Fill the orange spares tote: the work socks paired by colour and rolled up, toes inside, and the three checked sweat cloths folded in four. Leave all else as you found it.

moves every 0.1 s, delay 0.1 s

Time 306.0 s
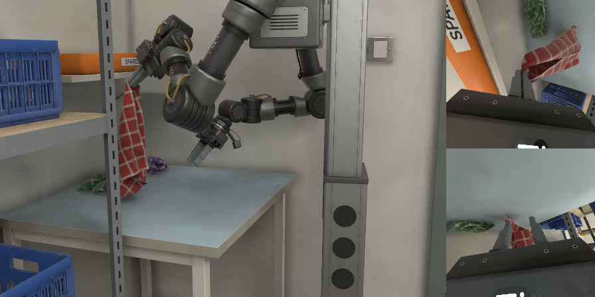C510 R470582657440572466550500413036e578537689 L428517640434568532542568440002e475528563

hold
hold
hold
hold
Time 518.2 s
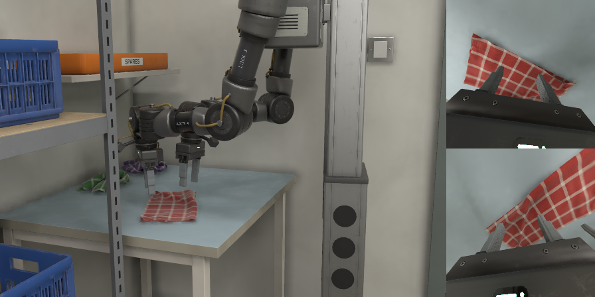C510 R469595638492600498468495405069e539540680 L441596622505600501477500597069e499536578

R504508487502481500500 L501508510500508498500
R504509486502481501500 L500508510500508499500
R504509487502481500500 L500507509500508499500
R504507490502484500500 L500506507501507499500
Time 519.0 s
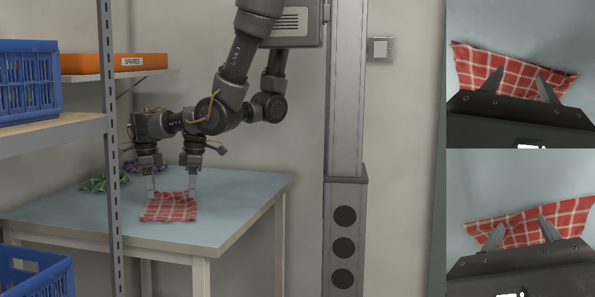C510 R472600630492600500506500400069e534540680 L442600628508600500493500600069e493533580

hold
R500500500
hold
hold
R499504500500501500500 L500504501500502500500
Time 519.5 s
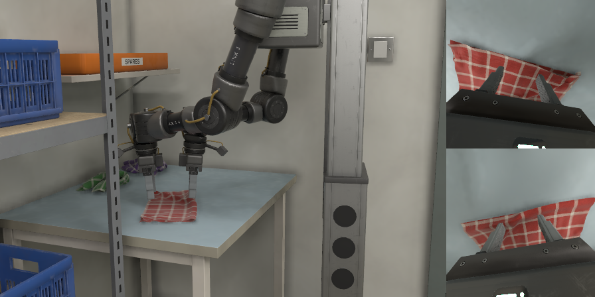C510 R472600630492600499506500400069e534540680 L442600628508600500493500600069e493533580

R498508499500503500500 L500508502500504500500
R497514499500505500500 L499513504500505500500
R496517498500506500500e487498504 L499517504500506500500
R497516499500505500500 L500516503
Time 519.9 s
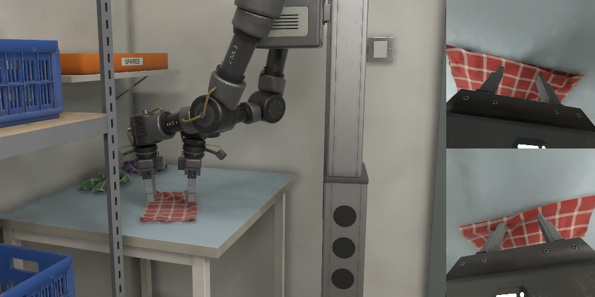C510 R471605630492600500501500400069e531539681 L442605629508600500500500600069e489532580

R498512500 L500512501
R501508500 L501508500
R501505500 L501505500
hold
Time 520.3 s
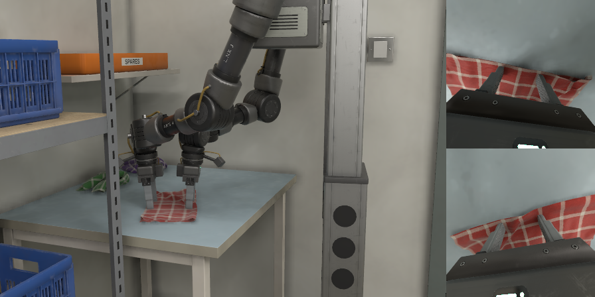C510 R470608629492600500499500400069e529539681 L442608630508600500501500600068e487532579

hold
R500503500
hold
hold
R500503500500500500497 L500502499500500499497
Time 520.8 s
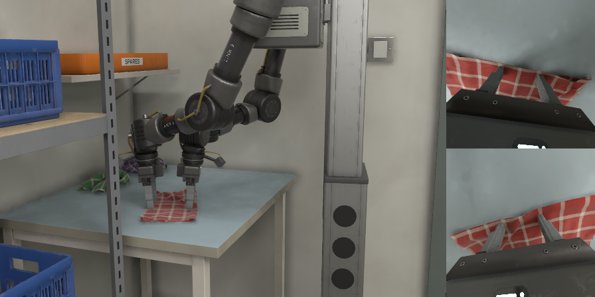C510 R470608629492600500499500400069e528539681 L442608630508600500501500600068e487531579

hold
hold
L500502500500500500497
R500503501500500500497
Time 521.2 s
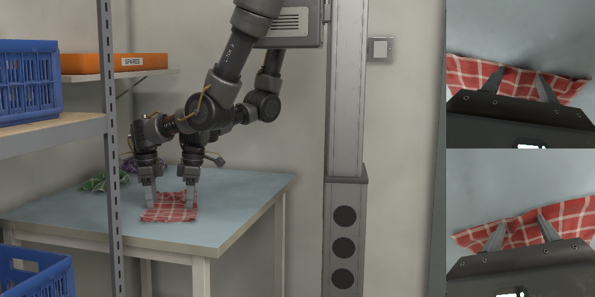C510 R470608629492600500499500400066e528539681 L442608630508600500501500600063e487531580

L500502500500500500497
R500503501500500500497
L500502499500500500497
R500503501500500500497
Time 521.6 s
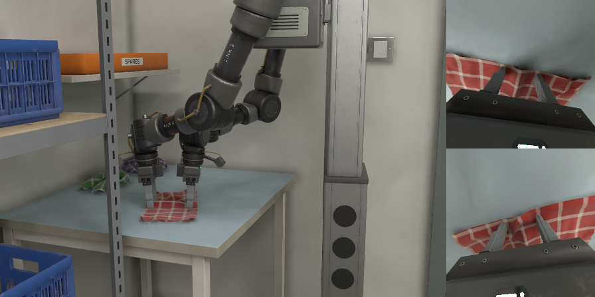C510 R470608629491600500499500400061e528539681 L442608630508600500501500600058e487531579

L500502499500500500497
R500503501500500500497
L500502500500500499497
R500503501500500500497
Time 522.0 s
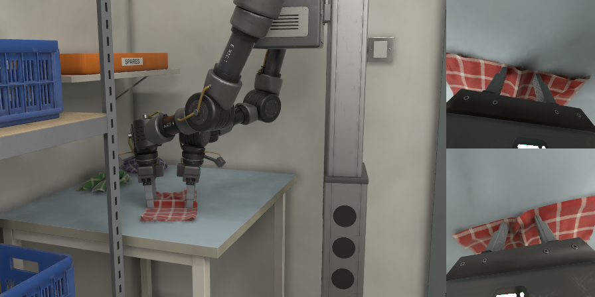C510 R470608629491600500499500400056e528539682 L442608630508600500501500600052e487531579

L500502500500500499497
R500503501500500500497 L500502500500500500500
L501502499500500500497
R500503501500500500497
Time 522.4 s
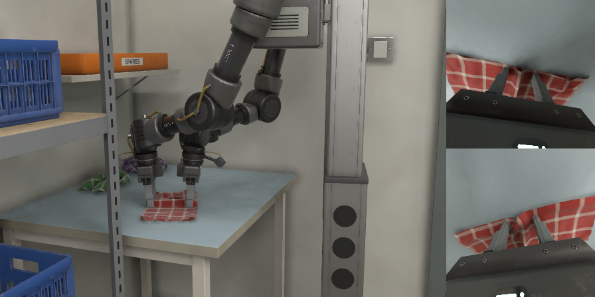C510 R470608629491600500499500400051e528539682 L442608630508600500501500600047e487531580

L500502499500500500497
R500503501500500500497
L500502500500500499497
R500503501500500499497
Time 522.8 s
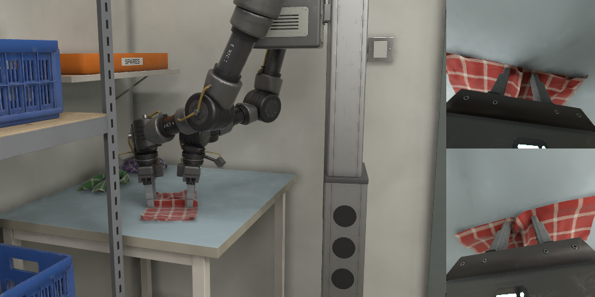C510 R470608629491600500499500400045e528539682 L442608630508600500502500600041e487532579

L500502500500500500497
R500503501500500500497
L500502499500500500497
R500503501500500500497
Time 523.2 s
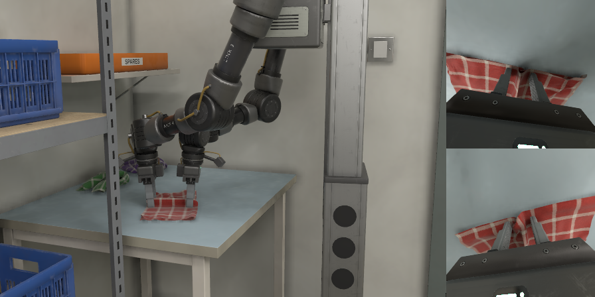C510 R470608629491600500499500400040e528539682 L442608630508600500502500600036e487532579

L500502499500500499497
R500503500500500500497
L500502500500500500497
R500503501500500500497
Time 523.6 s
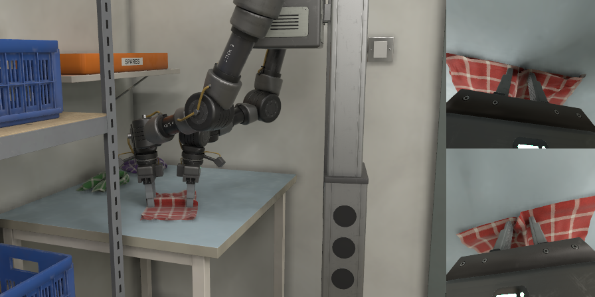C510 R470608629491600500499500400034e528539681 L441608630508600500502500600030e487531579

L501502500500500500497
R501503501500500500497
L500502499500500499497
R500503501500500500497
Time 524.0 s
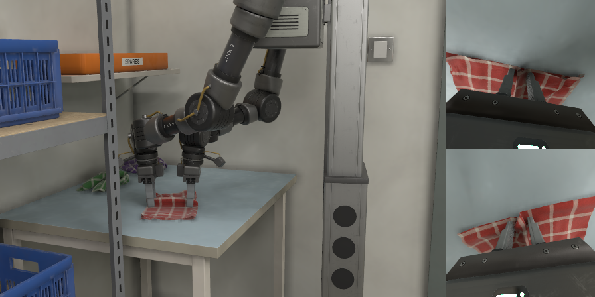C510 R470608629491600500499500400029e528539682 L442608630508600500502500600024e487532579

L500502500500500500497
R500503501500500500497
L500502499500500500497
R500503501500500500497
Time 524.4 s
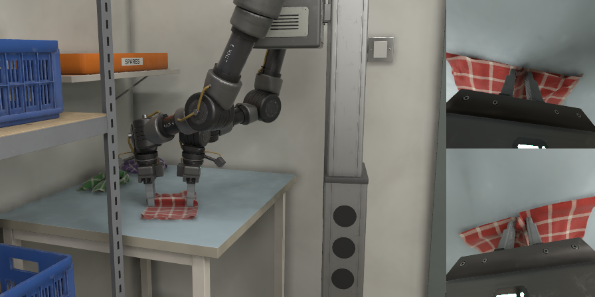C510 R470608629491600500499500400024e528539682 L442608630508600500502500600019e487532579

L500502499500499499497
R500503501500500500497
L501502500500500500497
R500503501500500499497
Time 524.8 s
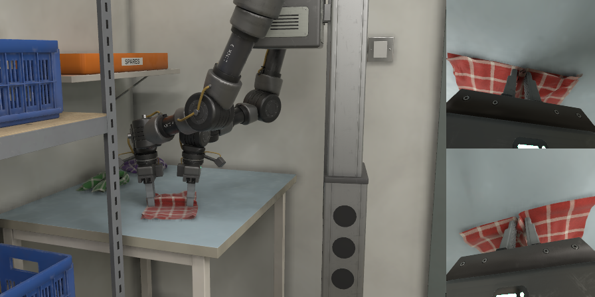C510 R470608629491600500499500400019e528539682 L442608630508600500501500600014e487532579

L500502500500500500497
R501503500500500500497
L500502499500500499497
R500503501500500500497
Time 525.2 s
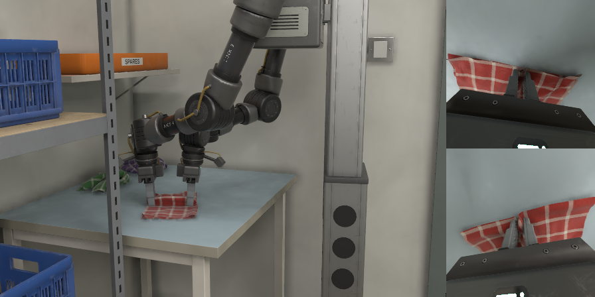C510 R470608629491600500499500400014e529539682 L442608630508600500501500600008e487532579

R500503501 L500502499500500500497
R500503501500500500497
hold
R500503501500500500497
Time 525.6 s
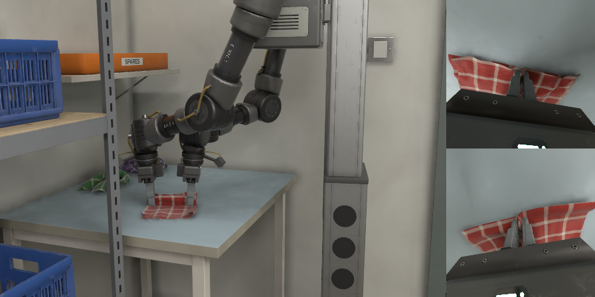C510 R470608629491600500499499400009e529539681 L442608630508600500502499600005e487532579

hold
R500503501501500500497 L500502499499500499506
hold
hold
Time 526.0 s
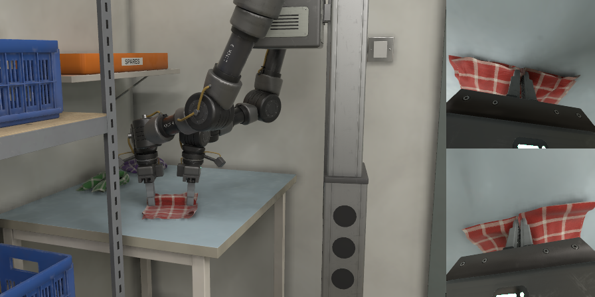C510 R470608629491600500499500400003e528539682 L442608630508600500502500600006e487531580

R501503501500500499506
hold
R500503501500500500506
hold
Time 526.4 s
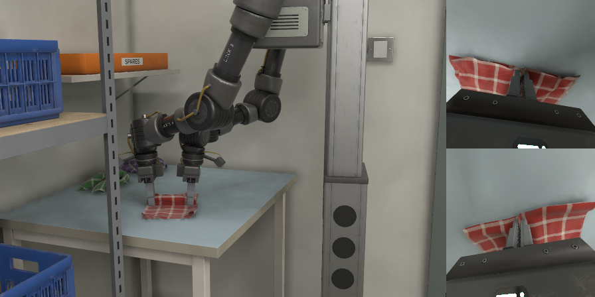C510 R470608629491600500499500400003e528539681 L442608630508600500502500600006e487531580

hold
R500501501500500500490 L500501499500500500490
R500500501 L500500499
hold
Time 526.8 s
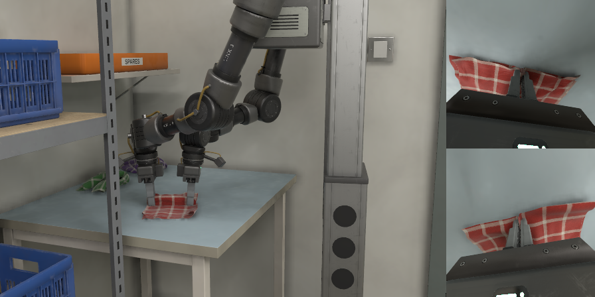C510 R470608629491600500499500400003e529539682 L442608630508600500502500600005e487532580

hold
R501500500 L501500500
hold
L500500500
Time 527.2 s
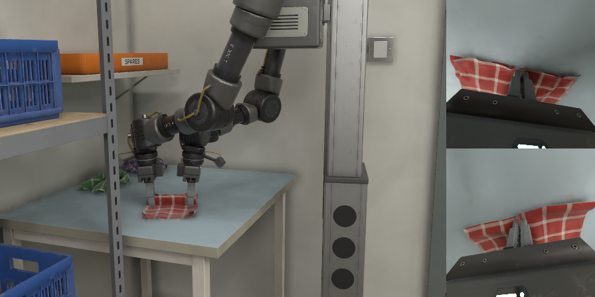C510 R470608629491600500499500400003e529539682 L442608630508600500502500600004e487532579

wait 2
R499497501 L499496500500499501500
R498493501500499501500 L498492500500499502500
R496488501500498502500 L496486499500498503500
R495486501500497504500 L496482499500498504500
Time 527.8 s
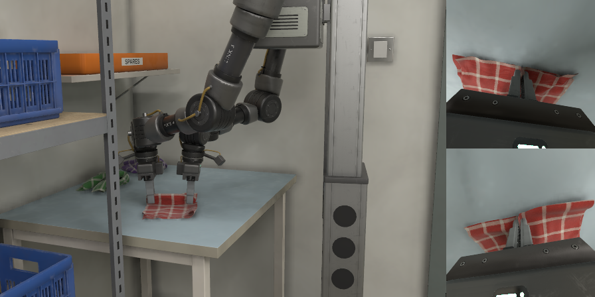C510 R470607630490600500499500400003e529539682 L441606630507600500501500600004e488532579

R495484502501498504500 L495479499500497504500
R495483502501498504500 L495479500500498504500
R494482502500498504500 L495479500500498504500
R494484502500497504500 L495480500500498505500
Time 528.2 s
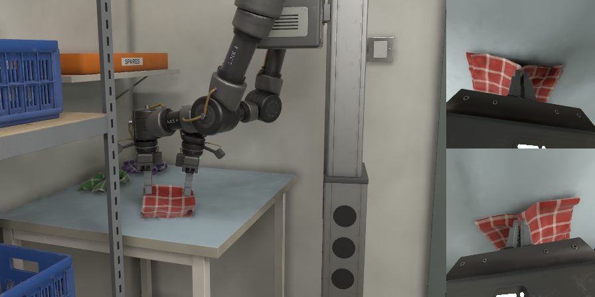C510 R467599630484599500503500400003e530539684 L439597629500600500497500600004e492534579

R496487502500498503500 L495483500500498504500
R497490501500498502500 L497487500500498503500
R498494501 L498492500
R498497500 L499496500
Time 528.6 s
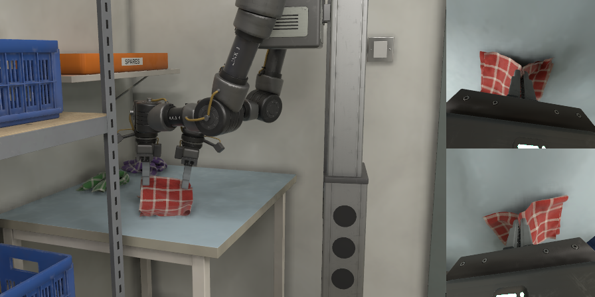C510 R466595631481598499505500400003e530539685 L437592629496600500495499600004e493534579

R499498500500500501500 L499498500
hold
hold
hold
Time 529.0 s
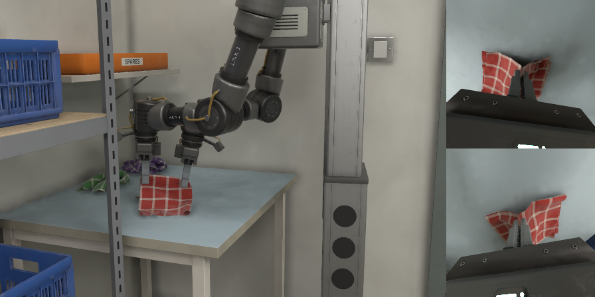C510 R466595631480598499506500400003e530539686 L437591629496600500495500600004e493534579

R501497502502497500500 L502497500502497501500
R501494505504493501500 L503494500505493502500
R501490510507489502500 L505491499507489503500
R501487513509486503500 L506488499509486503500
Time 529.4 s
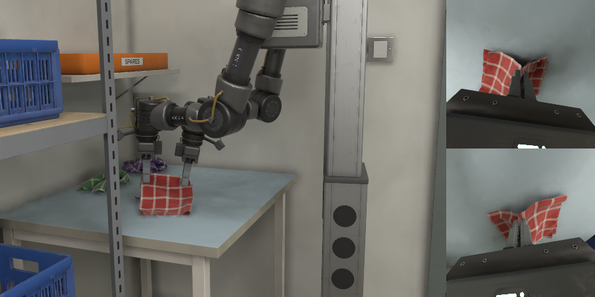C510 R466593633479598502513505401003e529539687 L438589629494600505487494599004e498536578

R501485514510484503500 L507486499510484503500
R501485515510484503500 L507486499510484503500
R501486515511484503500 L506486499510484503500
R501486514511484503500 L506486499510484503500
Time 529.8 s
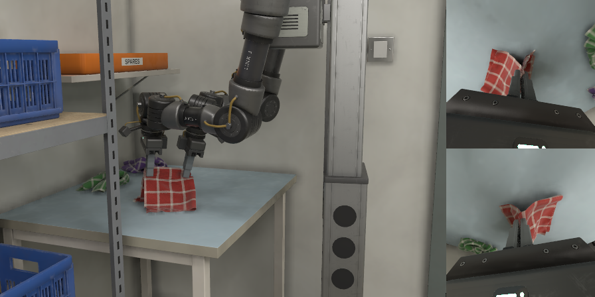C510 R466587639473596511534519408003e528538691 L441584629487598517467480592004e508538577

R501485514510484503500 L506486499510484503500
R500484514510484503500 L506485499510484503500
R498483514510484504500 L504484499510484503500
R495482514509484504500 L502482500509484503500
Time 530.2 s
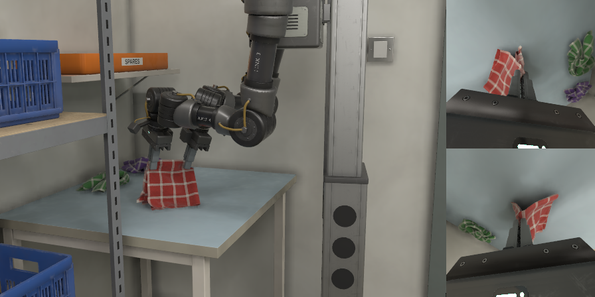C510 R466580644466592517551533421003e527538696 L443578629479594526449466579004e517540574

R488479515506483505500 L499480503508484503500
R482476515504482505500 L495477504508485503500
R479474515503482506500 L493476505508485502500
R479473515503482506500 L492475505507485502500
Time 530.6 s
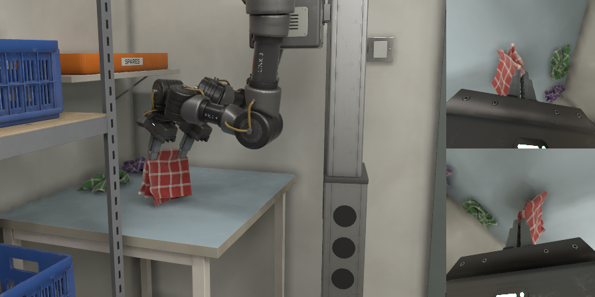C510 R460572650456589514566542437003e527537701 L441569630469590531435456562004e518540571

R480473516503482507500 L493475505507485502500
R480472515503482507500e504499507 L493474505508486503500
R482469514504484508500e504499507 L494472507509488504500
R485467513504486509500e503499508 L496469509510491505500
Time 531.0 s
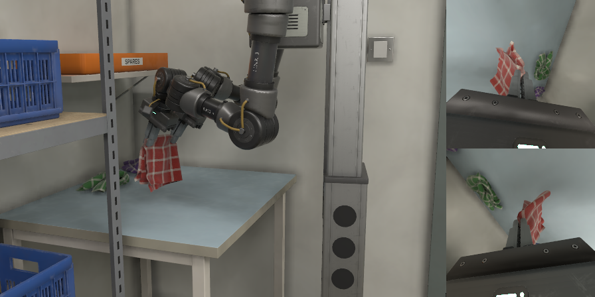C510 R453561656446584505574551456003e529537704 L439559632460585533427448544004e513540565

R488465512503488511500e502498512 L498467510511494506500
R489463512503488512500e502498511 L498466510511495507500
R489463512503489511500e503499509 L498466510511495508500
R487463510503490511500e504500503 L495465508510496508500
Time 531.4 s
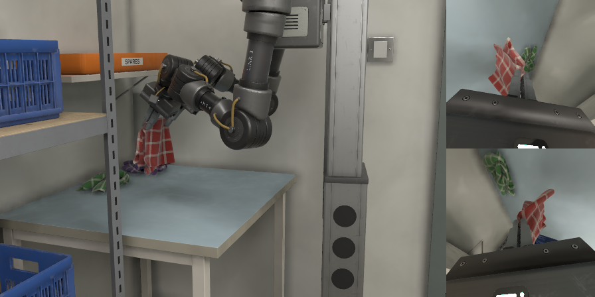C510 R448547661434575499572563471003e530536707 L438546636449576541429436530004e505540558

R485463504502492510500e501501495 L491465503508498507500e476494486
R484462499501495509500e496502488 L488464501506500507500e491498504
R485463497500496509500e492501484 L487464499504500507500e496499511
R485462497500497509500e489501484 L485462497503500508500e494499514
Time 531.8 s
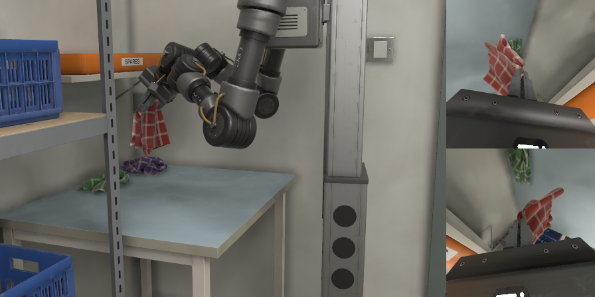C510 R442532661425566494566572478003e530537703 L434532637442567546435427523004e500538557

R483462497500496509500e488500484 L484462496503500508500e495498517
R483464497500497508500e488500483 L483464496503500508500e495498518
R486470497500497507500e489498487 L486469497503499506500e495497515
R490476498501498506500e490498491 L490477498502500505500e496498512
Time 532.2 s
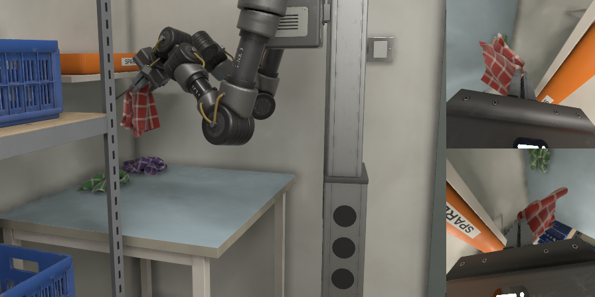C510 R436519660419558491558579480003e526537696 L428518636436559549442421519004e499538564

R494484500 L495485499e496498506
R497491501500499503500 L497491499500500502500e497499504
R499496500 Le498499501
hold
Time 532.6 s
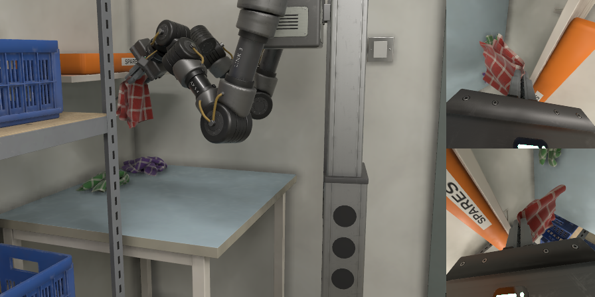C510 R434515660417554489555581482003e524537695 L426514635434556549445419519004e498537566

hold
L500500500
hold
hold
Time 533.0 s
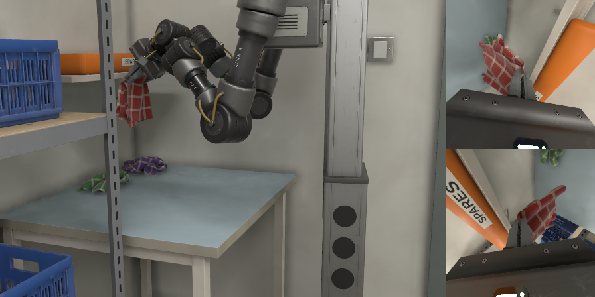C510 R434514659417554489555581482003e524537695 L426514635434556549445419519004e498537566

hold
hold
hold
R500492500501500501500 L500492500501500501500
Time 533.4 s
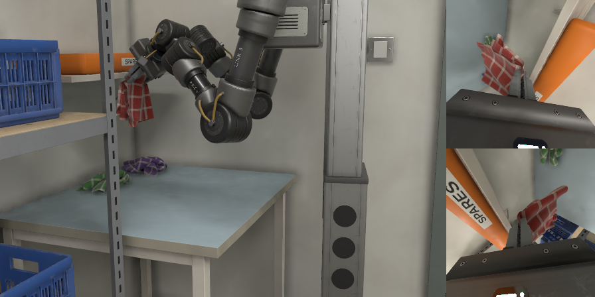C510 R434515659417554489555581482003e524537695 L426514635434557549445419519004e498537566

R499482500501500503500 L500482500501500503500
R498469500502500505500 L499469500502499505500
R497460501502500506500 L498461500502499506500
R496455501503500507500 L498457500503499507500
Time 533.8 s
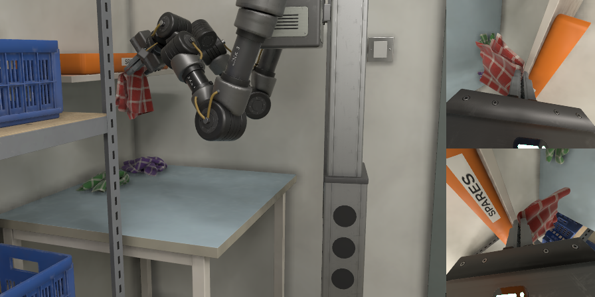C510 R434507659414551490552584483003e523537691 L426506635431553550448416517003e494536567

R497455501503500507500e476492480 L498456500503499507500
R497455502503499507500e473489483 L498456501503499507500
R497455501502499507500e471487484 L498455501502499507500
R496455500502499507500 L497456500502499507500
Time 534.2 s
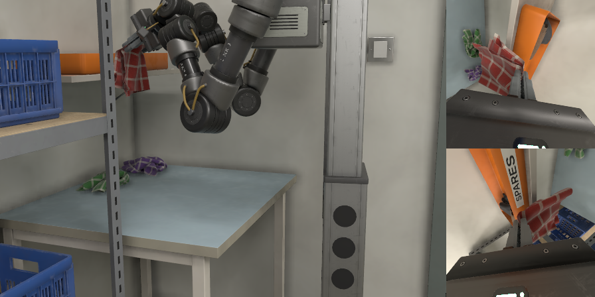C510 R432489660410543491544589487003e514534683 L425489635426544551456411513003e485532572

R495455500502499507500 L495456499502500506500
R493456499502499507500 L494457499503500506500
R492456499502499507500 L494456499503500506500
R492456499502499507500 L493455499502500507500
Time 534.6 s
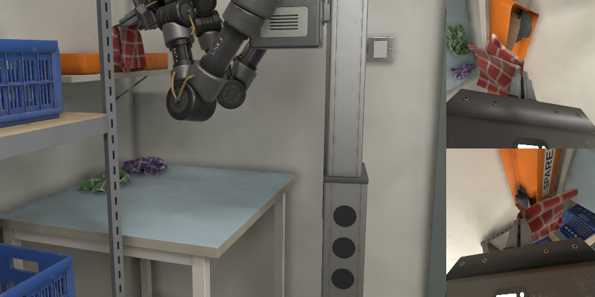C510 R430472660407535491536593490003e501527678 L423472635422536551464407510003e476525581

R492457499501499506500e465474505 L492457500502500506500
R487466505e470476509 L487466504501499504500
R480476512500500500500e476479506 L480476510500498501500
R473488519500501497500 L473488518498498497500
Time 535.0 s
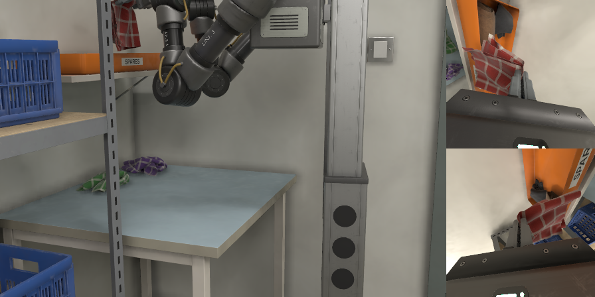C510 R425456661405530490531595491003e486516679 L418456637420530551470405509003e464514589

R468495523499501495500 L468495522498498495500
R466499525499502494500e486486507 L466498524498498494500
R466499526499502494500e485485511 L466499524498497494500
R466499527500503494500 L466499525497497494500
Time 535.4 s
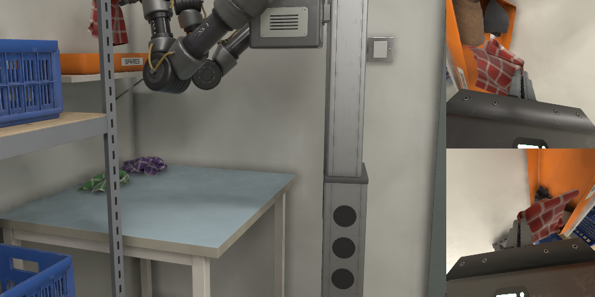C510 R412455670408537491538592490003e480510680 L405454645421538548462408510003e458506593

R467500527499502494500 L466500526497498494500
R468501527499503494500 L467500526497499495500
R470502527499503495500 L469502526498499496500
R472503529500504496500 L470503528498500496500
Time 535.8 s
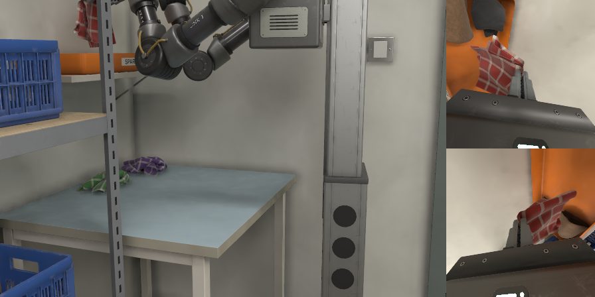C510 R399455681411545494545588487003e475503681 L392454656423546544455412513003e453496598

R472504530499504496500 L470504529498500496500
R472504530499504496500 L470503530498500496500
R473503529499504496500 L471503529498500497500
R478503524500503496500 L475503524498501497500
